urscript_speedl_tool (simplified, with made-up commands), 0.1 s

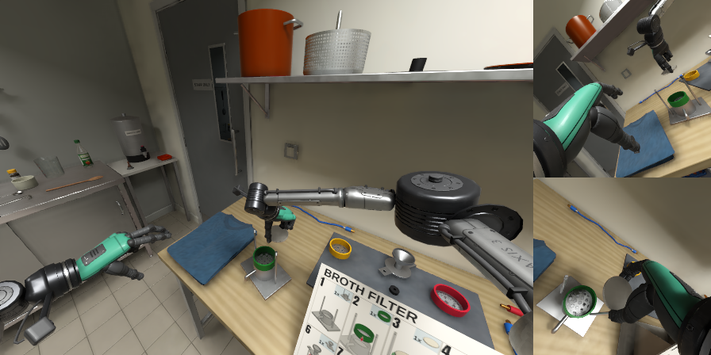R 37 445 452, 0 100 0, 69 0 72, 69, tips 14 5 124, 24 89 125, 7 89 125, -10 43 56, -22 42 51. L -302 398 323, 41 74 53, -46 67 -58, 96, tips 15 12 123, 24 -105 124, 6 -106 125, -10 -40 66, -21 -39 60. Base. Camera 682, 0 46 89, 100 0 0

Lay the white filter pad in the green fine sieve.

right: speedl(in_tool([0.126, -0.052, 0.053, 0.04, 0.05, -0.45]), a=5)
right: rq_move(111)
right: set_thumb([0.000, 0.000, 0.000])
right: set_index([0.000, 0.000, 0.000])
right: set_middle([0.000, 0.000, 0.000])
right: set_ring([0.000, 0.000, 0.000])
right: set_little([0.000, 0.000, 0.000])
left: speedl(in_tool([0.000, 0.000, 0.000, 0.00, 0.00, 0.00]), a=5)
left: rq_move(0)
left: set_thumb([0.000, 0.000, 0.000])
left: set_index([0.000, 0.000, 0.000])
left: set_middle([0.000, 0.000, 0.000])
left: set_ring([0.000, 0.000, 0.000])
left: set_little([0.000, 0.000, 0.000])
set_base([0.000, 0.000, 0.00])
